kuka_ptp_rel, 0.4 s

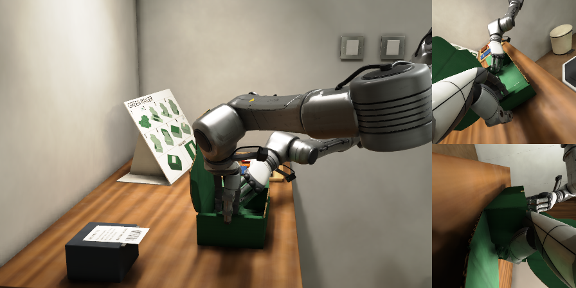R joints 25 38 -50 104 35 -29 -47, 650 -91 22, 74 10 -67, -4 99 10, 0, tips 17 39 134, 25 55 134, 6 56 136, -12 57 131. L joints 61 52 -67 95 103 -53 -47, 632 149 92, 2 -1 -100, 0 100 -1, 37, tips 14 -24 134, 25 -78 136, 6 -76 135, -12 -78 131. Torso joints 779. Base. Camera 538 1118 463, 12 -97 -22, -99 -12 -1

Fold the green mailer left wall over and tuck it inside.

R: PTP_REL {A1 -0.05, A2 0.00, A3 0.03, A4 0.08, A5 -0.08, A6 -0.03, A7 0.03}
R: GRIP(10.4)
R: SET_thumb({thumb_x -1.5, thumb_y -7.1, thumb_z 0.3})
R: SET_index({index_x 0.1, index_y 8.7, index_z 0.7})
R: SET_middle({middle_x -0.1, middle_y 6.3, middle_z 0.2})
R: SET_ring({ring_x 0.0, ring_y 7.0, ring_z -0.2})
L: PTP_REL {A1 -0.01, A2 0.06, A3 -0.01, A4 0.12, A5 -0.04, A6 0.04, A7 0.06}
L: GRIP(41.8)
L: SET_middle({middle_x 0.0, middle_y -1.5, middle_z 0.6})
